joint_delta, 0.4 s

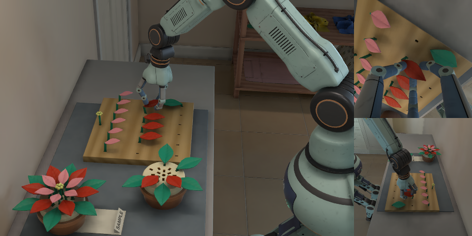R joints 33 38 91 14 38 136, 473 -298 81, 13 0 -99, -99 -1 -13, 33, tips 0 -24 147, 21 12 147, -21 12 147. Torso joints 254. Base. Camera 318 1021 976, 5 -81 -59, -100 -7 2

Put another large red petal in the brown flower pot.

R500502500501498500501t500500500i500500500m499499500 B500500500
